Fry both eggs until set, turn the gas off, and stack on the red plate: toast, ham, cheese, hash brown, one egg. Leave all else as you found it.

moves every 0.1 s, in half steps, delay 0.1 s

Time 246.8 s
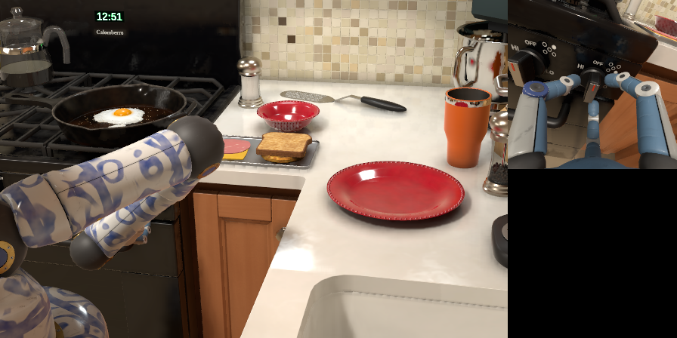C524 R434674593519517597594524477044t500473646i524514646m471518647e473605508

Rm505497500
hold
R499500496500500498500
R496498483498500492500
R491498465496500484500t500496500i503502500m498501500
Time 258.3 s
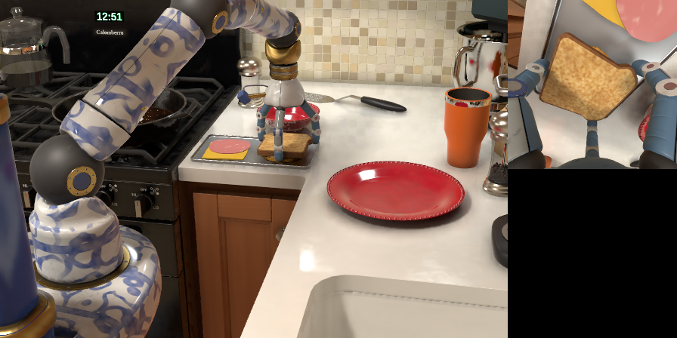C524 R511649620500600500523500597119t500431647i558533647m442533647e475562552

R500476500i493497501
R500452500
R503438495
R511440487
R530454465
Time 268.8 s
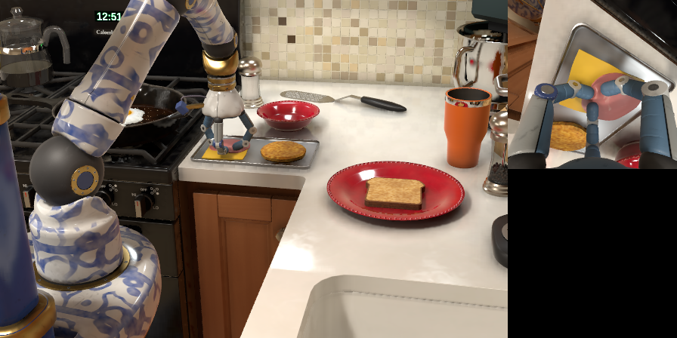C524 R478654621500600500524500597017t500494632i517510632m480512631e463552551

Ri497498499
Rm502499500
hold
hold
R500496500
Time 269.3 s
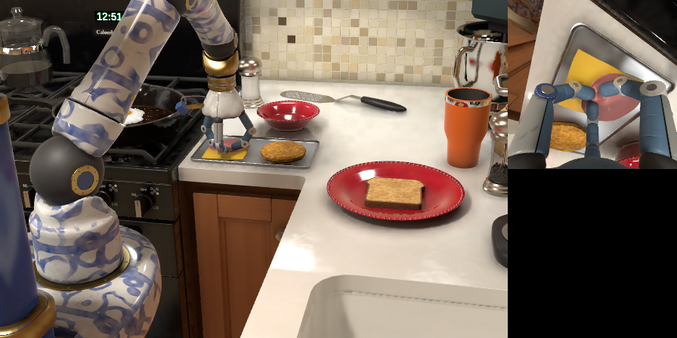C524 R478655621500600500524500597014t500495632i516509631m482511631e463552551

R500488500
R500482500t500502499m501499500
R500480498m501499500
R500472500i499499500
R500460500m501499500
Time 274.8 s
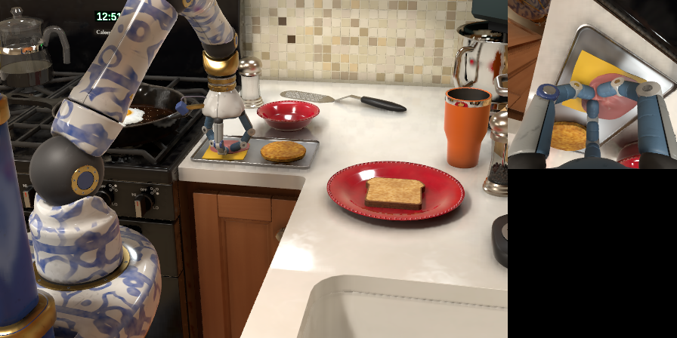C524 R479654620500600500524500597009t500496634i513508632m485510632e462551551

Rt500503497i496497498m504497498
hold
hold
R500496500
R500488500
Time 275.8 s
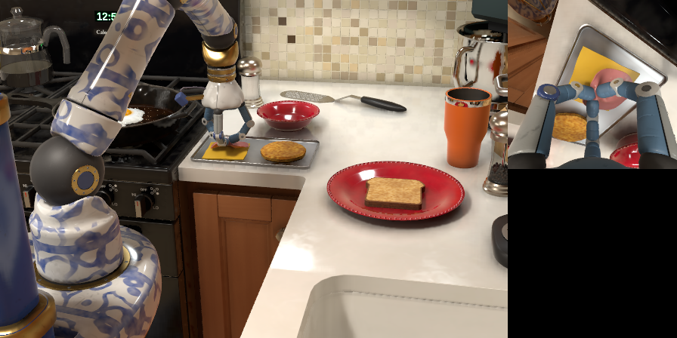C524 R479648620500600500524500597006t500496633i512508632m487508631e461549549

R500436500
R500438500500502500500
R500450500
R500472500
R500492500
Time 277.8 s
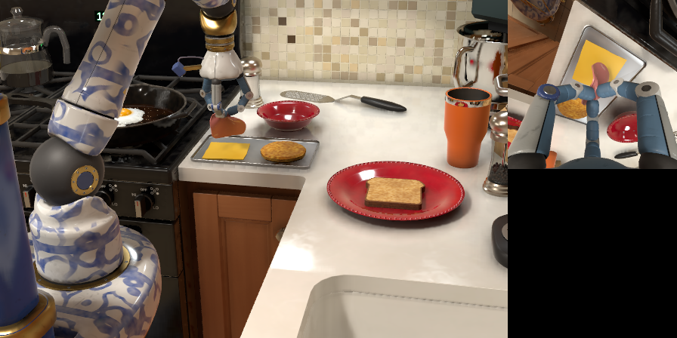C524 R479633620500600500524500597006t500497633i512508632m487508631e457545545

hold
hold
hold
R522498490500494500500
R548498478500490500500
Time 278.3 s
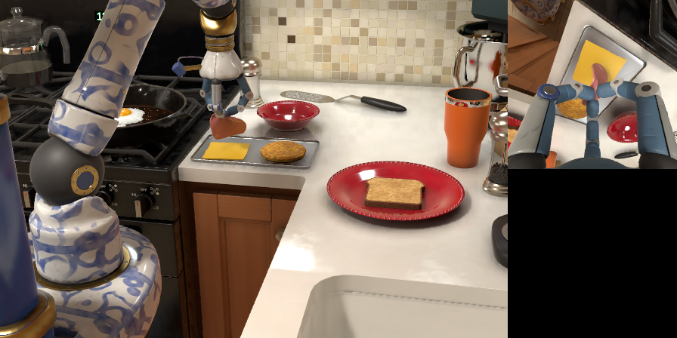C524 R479633620500600500524500597006t500497633i512508632m487508631e457545545

R574500465500486500500e531506478
R590500456500482500500e539508474
R601498452500480500500e541510475
R601498452500480500500
R602498454500480498500
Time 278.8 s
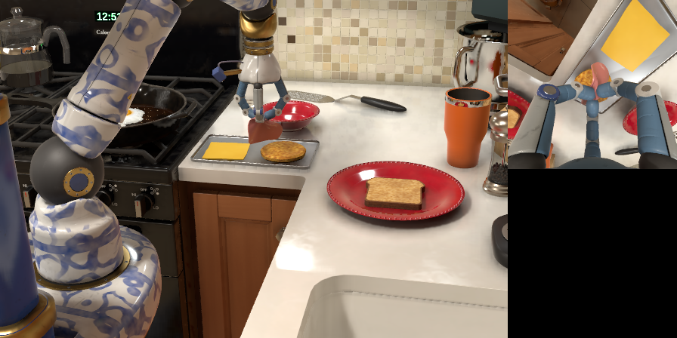C524 R501633609500600501508500600006t500496633i512508632m487508631e465547540

R602500454498480499500
R602498454498480499500
R601498452500480500500
R601500452500480500500
R601500452500480498500
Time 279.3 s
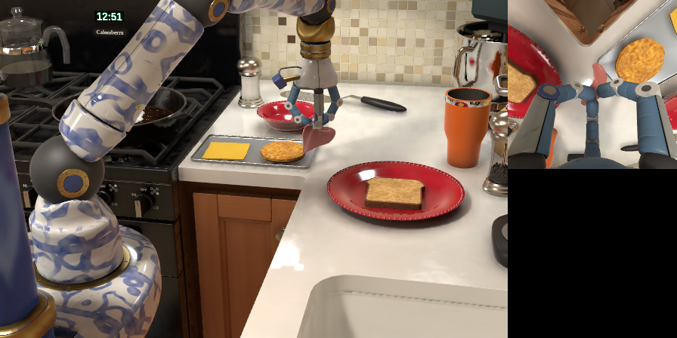C524 R529632596499600500489500599006t500496633i512508632m487508631e477553535

R602500454500480498500
R597502453500480498500
R576516450500486500500
R551528450500492498500
R532534448500496498500e518510466
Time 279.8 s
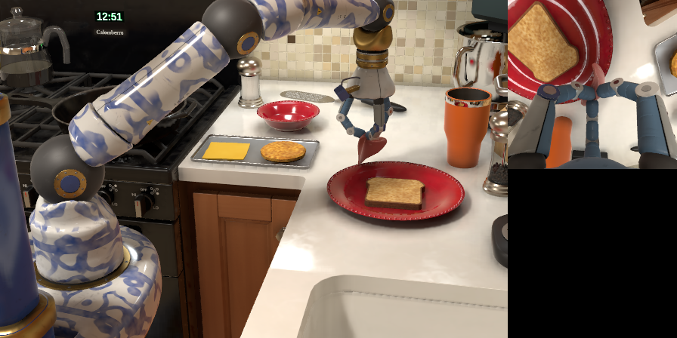C524 R553635583499600500473500596006t500497633i512508632m487508631e489565533

R518536450
R514534451
R513528453
R513526455
R513524455
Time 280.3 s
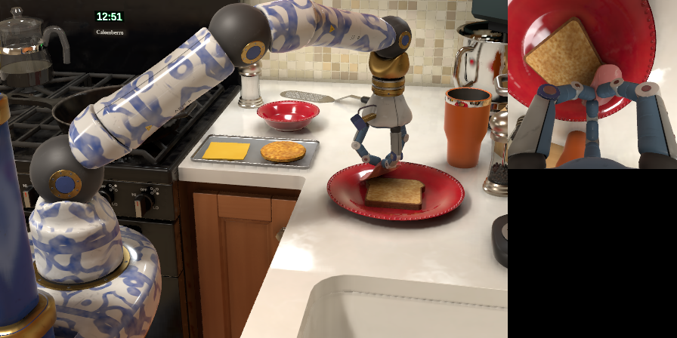C524 R558644569500600500472500596006t500497633i512508632m487508631e492566524

R511522456
R510518458
R511514460
R510512466
R511510468
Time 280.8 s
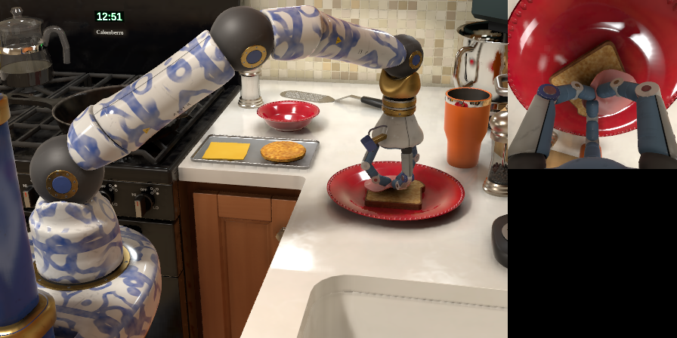C524 R561649558500600500472500596006t500496633i512508632m487508631e493566518

R509508471
R505504480
hold
hold
hold
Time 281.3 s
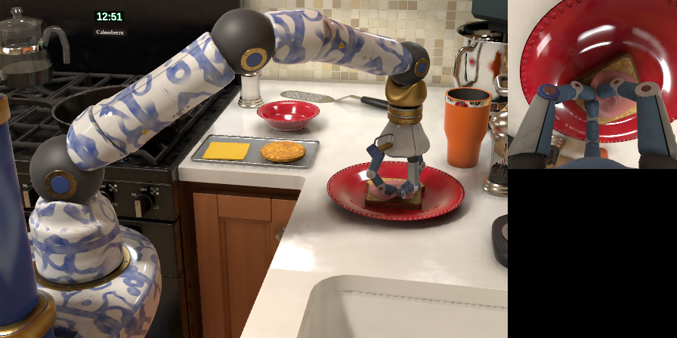C524 R562650553500600500472500596006t500496633i512508632m487508631e494566515

hold
Rt500496499i501500499m498501500
Rt500483501i509504501m492505502
Rt500477501i514507501m487507502
Rt500478501i513507501
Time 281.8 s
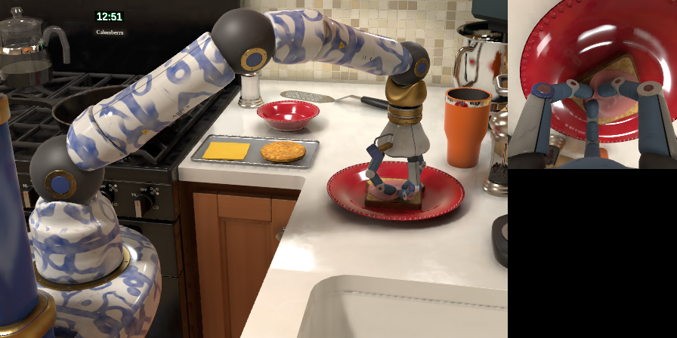C524 R563650553500600500472500596018t500487633i516510632m483510632e494566515

R500500500
Rm497502500
hold
Rt500500499
hold
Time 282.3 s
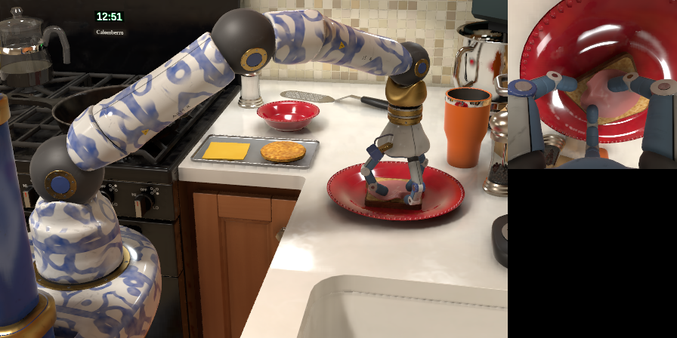C524 R563650553500600500472500596045t500469633i527516633m474515633e494566515

hold
R500478500
R498454500
R493440504
R485442512500496500500i497498500m502498500
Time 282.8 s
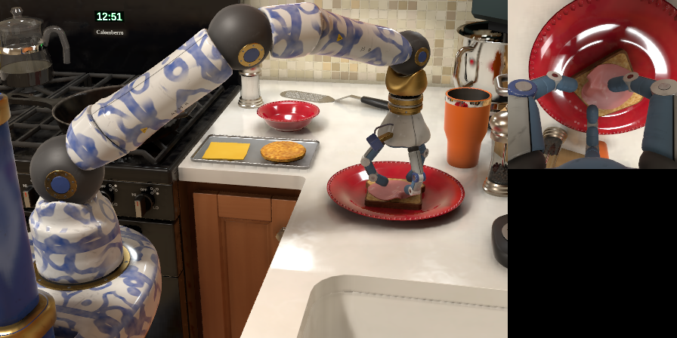C524 R562644553500600500472500596045t500470633i527516633m474515633e493564515

R465458532500492500500t500503500i496497500m504497500
R441478552499488502500i496497500m504497500
R426490566499484502500i499499500m501500500
R421496572498484500500t500506498i494497497m506497497
R419498572498484500500t500502500i498499500m502499500
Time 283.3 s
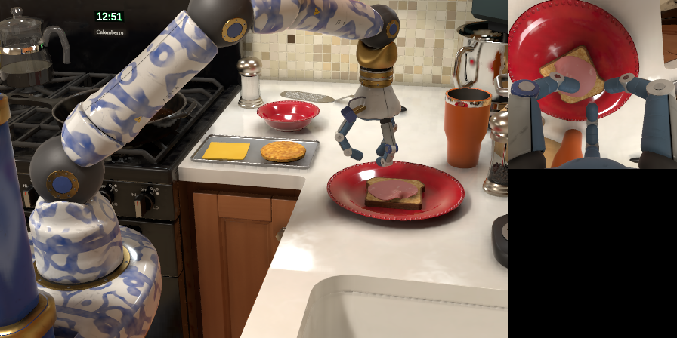C524 R549636566500600499463501593037t500473632i523513633m477513633e486556518

R417498573499482502500t500503499i495497498m505497498e476482520
R419498572499482502500t500507497i489494494m511494494
R419498570499482502500t500500501i501501501m499501501
R417498573499482502500
R419498572499482502500m493504504
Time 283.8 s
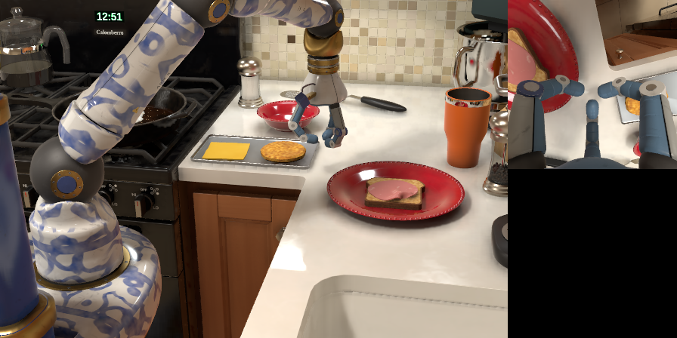C524 R524636587499600497446502584026t500477632i518510631m482510631e477550527

R421500572499484502500
R419498572500484500500
R417498573500482500500
R417498573499482502500
R419500572499484502500
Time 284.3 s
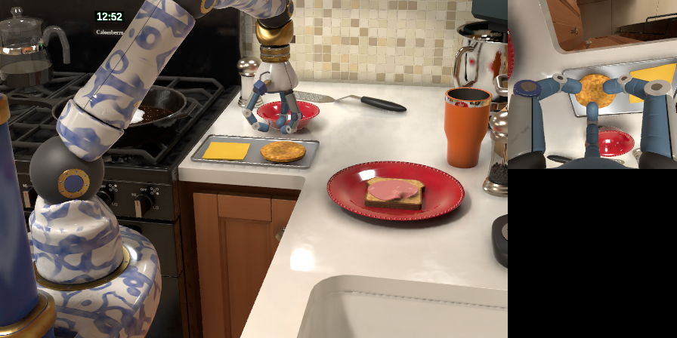C524 R504635605500600496435503576032t500476633i521512633m479512633e472550536

R420500574500484502500e489516544
R421498570500482502500e489518546
R428498566498484500500e485520547
R441498552498488500500
R458500538500492500500
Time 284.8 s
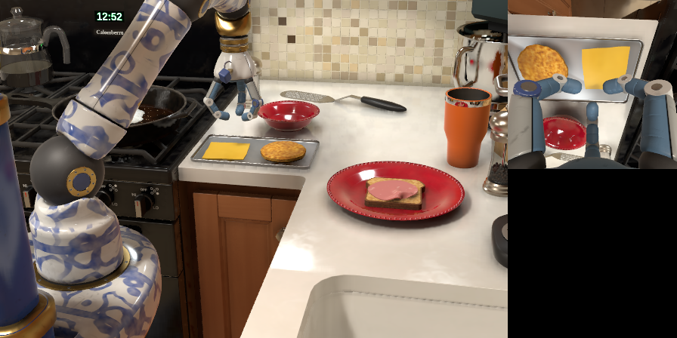C524 R484635624499600494424504565032t500476633i521512633m479512633e468554549

R480498518
hold
R500500500
hold
R500504500
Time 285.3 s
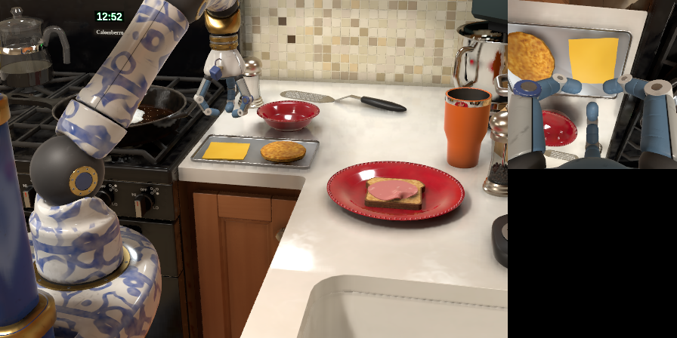C524 R480635627499600494422504563032t500476633i521512633m479512633e467556552

R501522504500498502500
R502544510
R503560514
R503564514
R504554509
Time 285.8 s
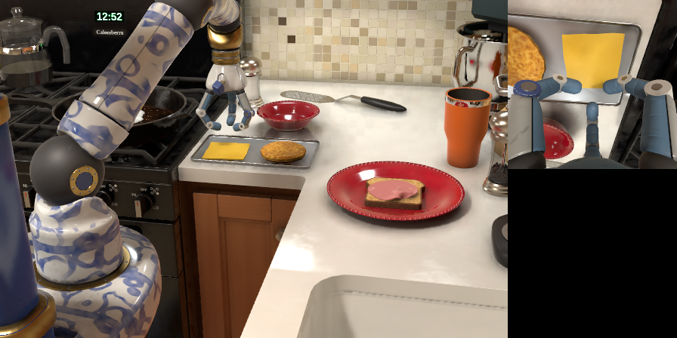C524 R480645629499600494422503562032t500476633i521512633m479512633e469559555

R501540504
R500530500
R500526500
R500516500
R500506500
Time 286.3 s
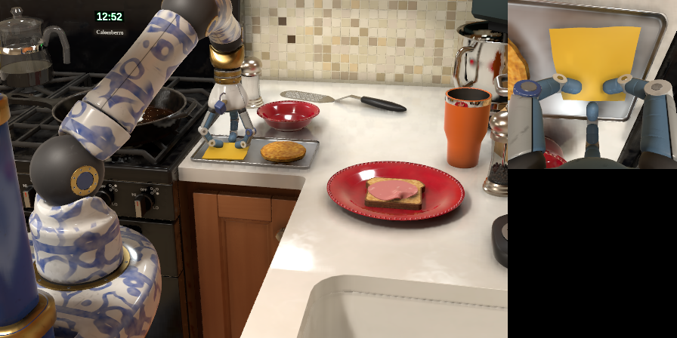C524 R481655630499600494422503562032t500476632i521512632m479512632e470564558

hold
hold
hold
R500504500t500504500i498499500m501499501
Rt500506501i496498501m503498501
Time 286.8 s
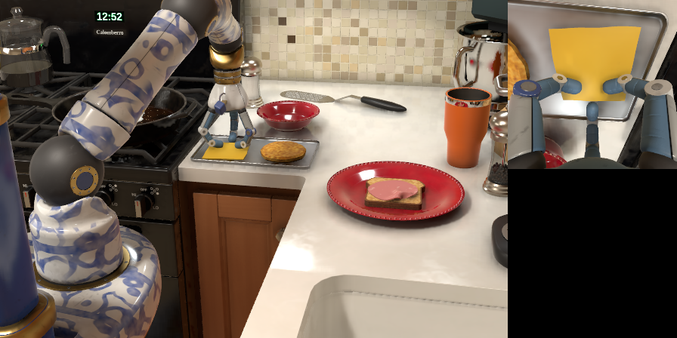C524 R481655630499600494422503562032t500476632i521512632m479512632e470564558

Rt500506500
Ri496498500m504498500
Rt500498500i500500499m504498500
R502504500i501500500m504498500
Rm504498500
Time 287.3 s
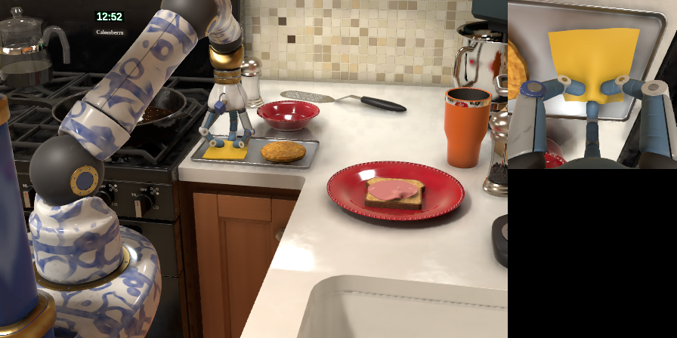C524 R480655631499600494422503562024t500480632i519511632m484509632e470564559

Rm504498501
Rm504498501
Rm504498501
Rm504498500
Rm504497500
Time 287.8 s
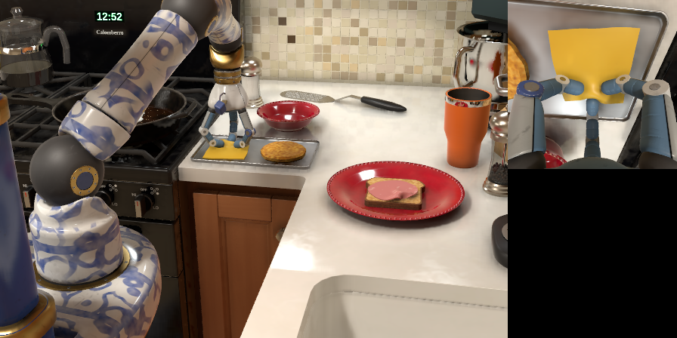C524 R481655631499600494422503562021t500479632i519511632m489506633e470564559

Rm504497500
Rm504498500
Rm504498500
Rm505498500
Rm505498500
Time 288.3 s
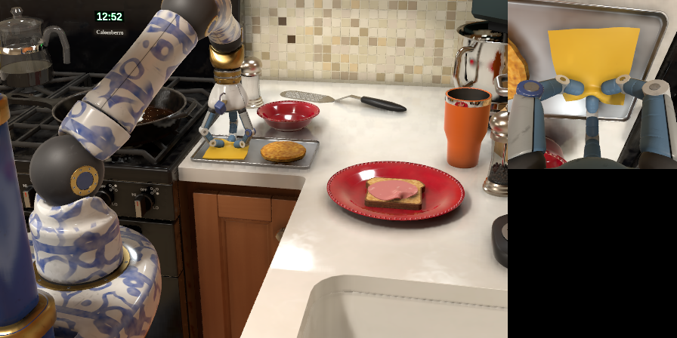C524 R481655631499600494422503562018t500479632i519511632m493504633e470564559

Rm505498500
Rm505497500
Rt500503499i497499499m503498497
Rt500504499i496498498m503498496
Rt500504499
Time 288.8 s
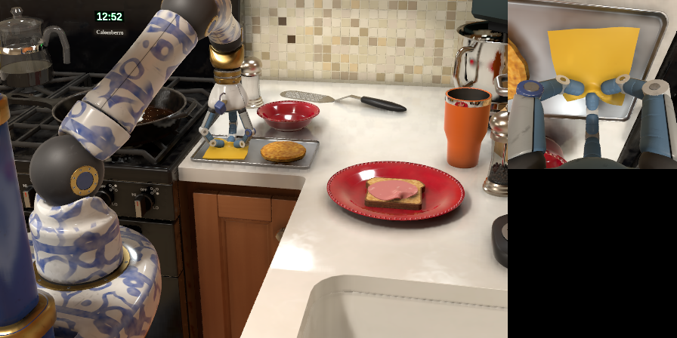C524 R481655631499600494422503562013t500480632i519510632m498501633e470564559

Ri496499499
Rm503499498
hold
R500500500t500502500
R500496500
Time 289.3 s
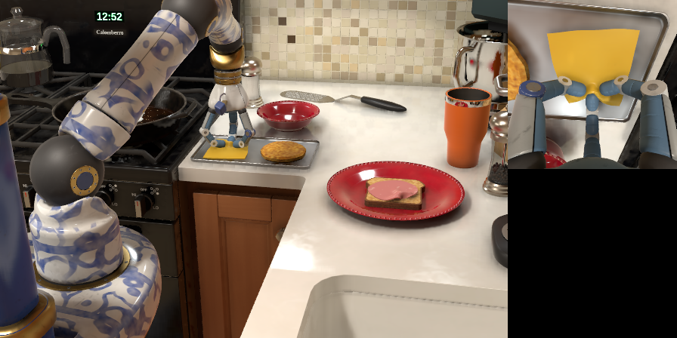C524 R481655630499600494422503562011t500482631i517509631m497501632e470564559

R500488500
R500484500i497499499m504498498
R500482500
R500478500t500502499
R500470500
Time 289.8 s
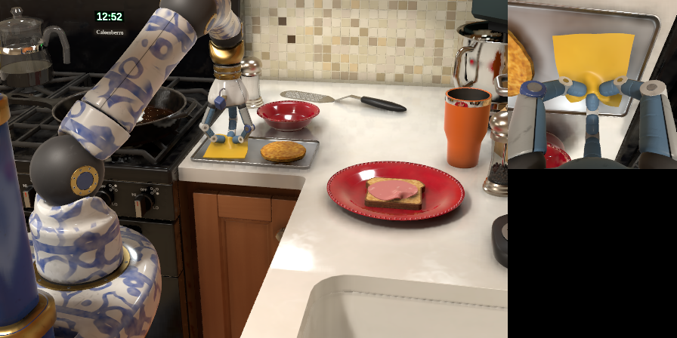C524 R481652630499600494422503562010t500483632i516509631m498501632e470563558

R500454500
R500440500
R500434498i497499499
R500434498
R500442500
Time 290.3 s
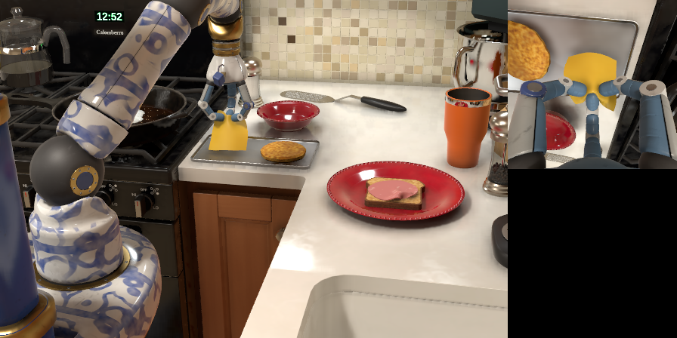C524 R481635630499600494422503563009t500483632i516509631m498501632e467558555

R500458500e499496496
R500476500
hold
hold
hold
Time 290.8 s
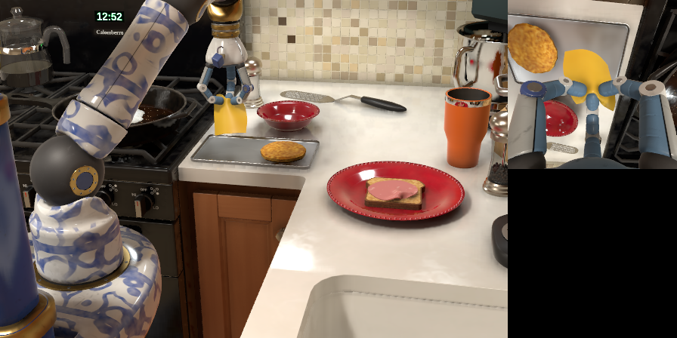C524 R481629630499600494422503562009t500483632i516509631m498501632e466557554

hold
hold
hold
hold
hold
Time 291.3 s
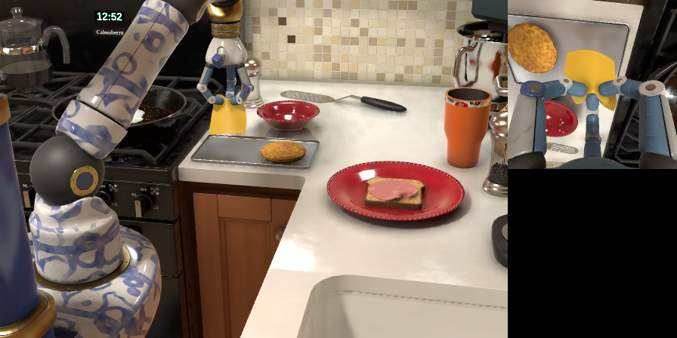C524 R481630630499600494422503562009t500483632i516509631m498501632e466557555

hold
hold
hold
hold
hold
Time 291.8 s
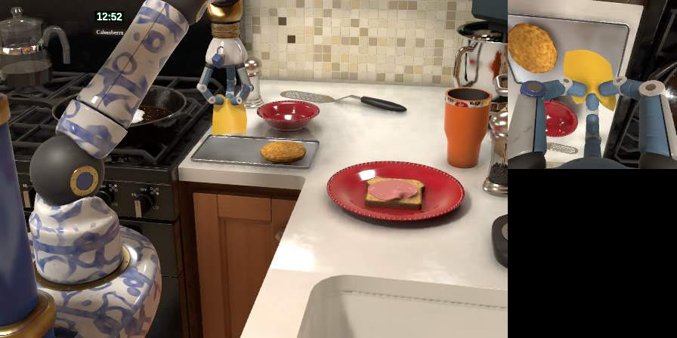C524 R481630630499600494422503562009t500483632i516509631m498501632e466557555

hold
hold
hold
hold
R513500493500508498500
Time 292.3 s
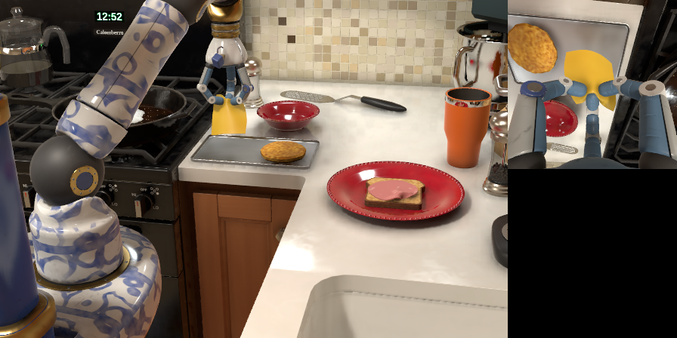C524 R481630630499600494422503562009t500483632i516509631m498501632e466557555

R526500481500516498500
R540498471502526500500
R551498464502532500500
R556500461500536500500
R556500461500536498500
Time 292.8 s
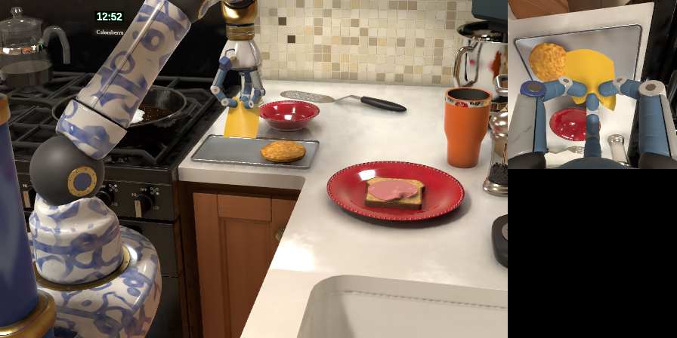C524 R490630624498600495437503577009t500483632i516509631m498501632e468555550

R556500461501536498500
R556500461501536498500i497499499
R558498460500536498500
R556498461500536500500t500502500
R556500459501536498500
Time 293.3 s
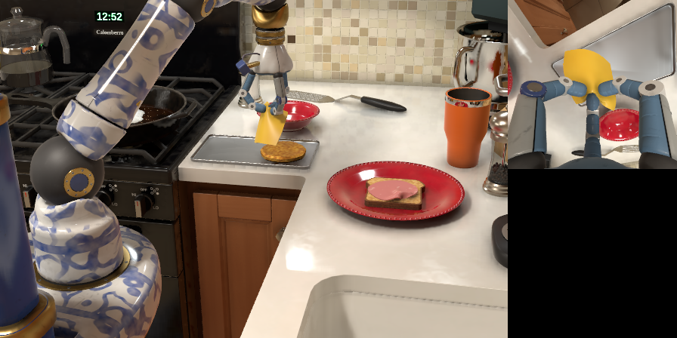C524 R505630613498600496467503594009t500483632i516508632m499502632e471553544

R556500459501536498500m504497498
R556498461500536498500t500503499
R556500461500538498500
R553500458501538498500e517502477
R548500453501536498500
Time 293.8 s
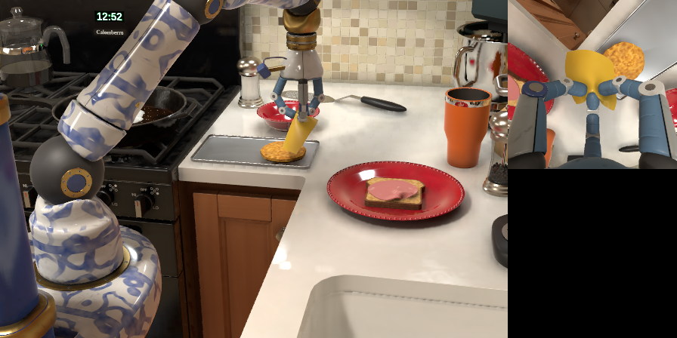C524 R521630602498600497501503600008t500484632i516508632m499502633e474553539

R544500447502536500500
R540500446502536500500
R535498442500536498500
R529498437500536498500
R529498435500536498500
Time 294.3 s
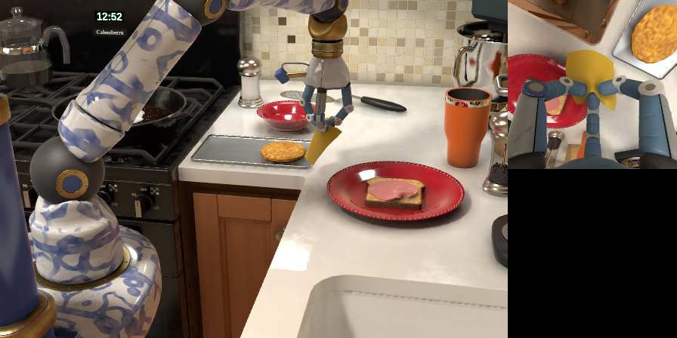C524 R532630587499600499535501594008t500484632i516508632m499502633e476551532

R528500433500536498500i496499499
R527500435502536500500
R527502435502536500500
R535510442500530498500t500503499i496499498m504496497
R542522452500522498500
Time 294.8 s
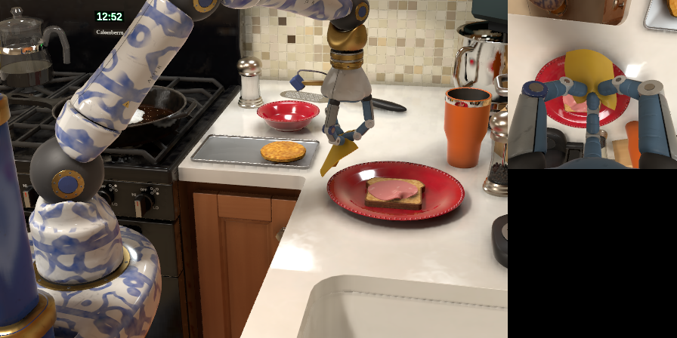C524 R539630570500600500564500577008t500484632i516508632m499502633e475548524

R546534470500512500500
R547540484
R545540489
R543536489
R541532490
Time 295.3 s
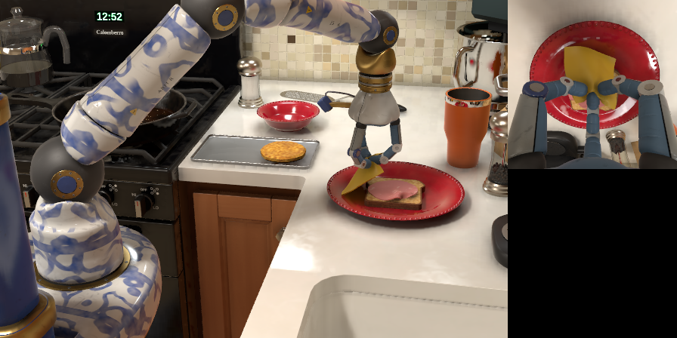C524 R551640563500600500569500572008t500484633i516507632m499502633e482554524

R539532492
R537528493
R537522491i495499498
R535516491
R533512492
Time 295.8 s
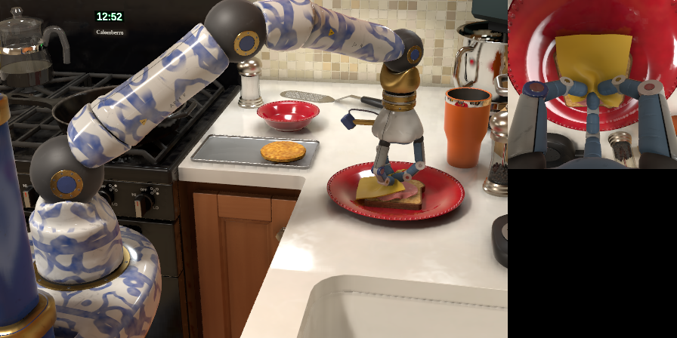C524 R562647560500600500569500572008t500484633i516507632m499502633e491564525

R531510492
R529508493m505496496
R518504498
hold
R500500500t500504498
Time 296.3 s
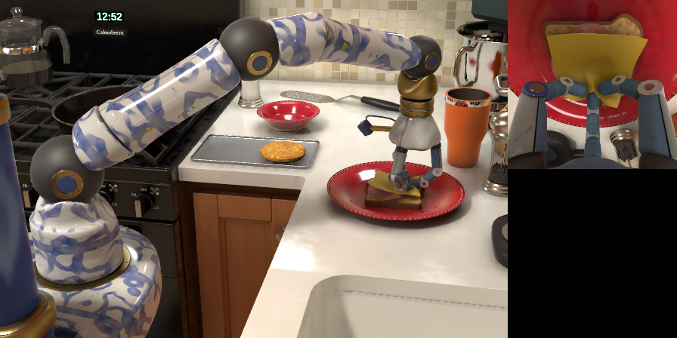C524 R568649559500600500569500572008t500484633i516507633m499502633e495572526

hold
hold
hold
hold
hold
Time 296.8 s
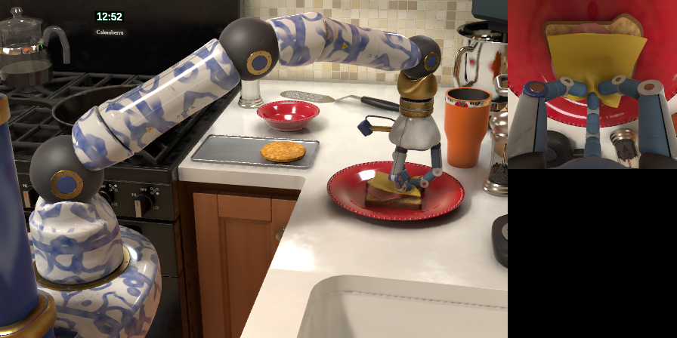C524 R568649559500600500569500572008t500484633i516507633m499502633e495572526

hold
hold
hold
hold
hold
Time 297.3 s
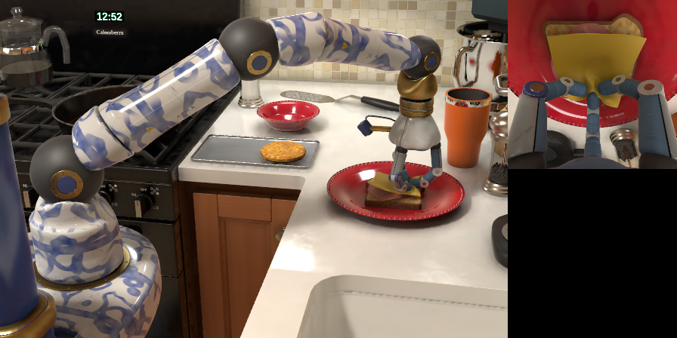C524 R568649559500600500569500572008t500484633i516507633m499502633e495572526

Rt500503498m504496496
Rt500499499i499501499m497500499
Rt500491500i505505500m484508500
Rt500486501i510507500m476513500
Rt500486502i510507500m477513499
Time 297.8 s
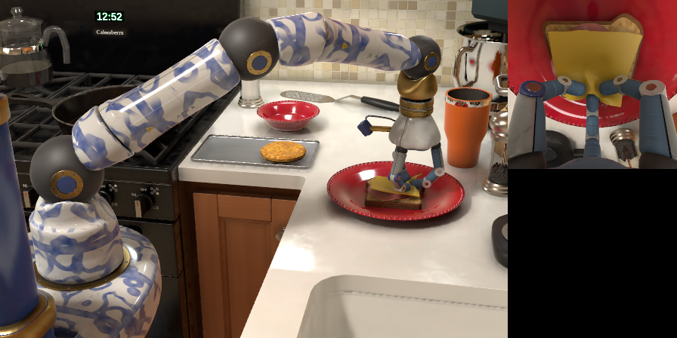C524 R568649559500600500569500572018t500479632i518510632m491505633e495572526

Rt500491501
Rt500497500i503502500m493504500
Rt500500499m498501500
Rt500501499
Rt500501499
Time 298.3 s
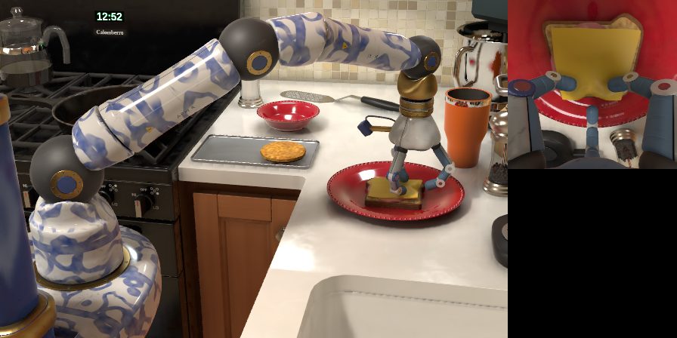C524 R568649559500600500569500572046t500469633i526515633m473516632e495572526

hold
hold
R500478500
R498454500
R495442503500498500500
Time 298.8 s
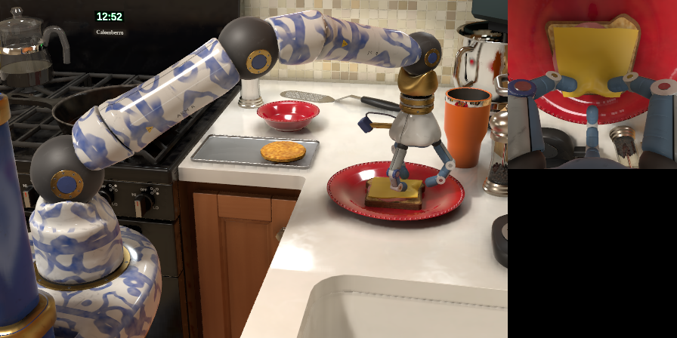C524 R569646559500600500569500572046t500469633i526515633m473516632e495571526

R492442508500494500500t500497502i503502503m497502503
R477458522500484500500t500494507i508505510m492505510
R461476535500474500500t500487513i512507513m489506513
R451490543500468500500t500484511i513507510m487507510
R448496548500466502500t500482506i515509505m485509505e480474503
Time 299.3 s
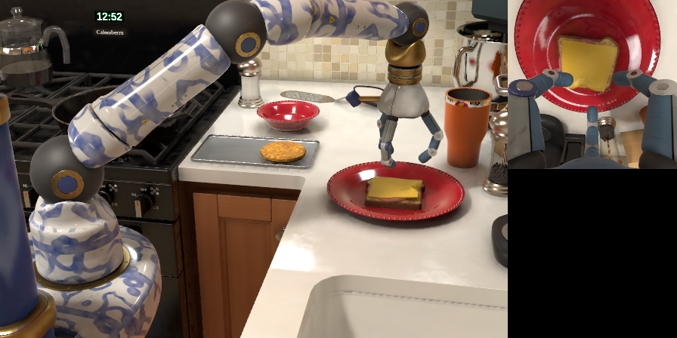C524 R561635566501600500555499583072t500457644i538522645m462522645e489563527

R448498548499464502500t500482502i516509502m484509502e482480502
R448498546500464500500t500484500i515509501m485509501
R446498549500464500500t500488500
R446498549500464500500
R448500548500464502500
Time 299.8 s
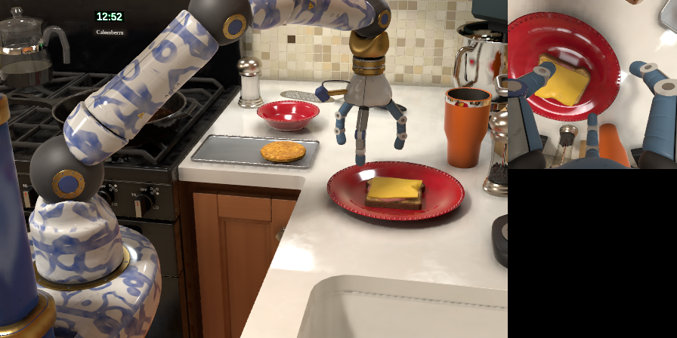C524 R548635578501600500528500596113t500436647i556533647m444532647e485558528

R448498546500464502500
R448498546500464500500
R446498549500464500500
R446498549500464500500
R446498549500464502500
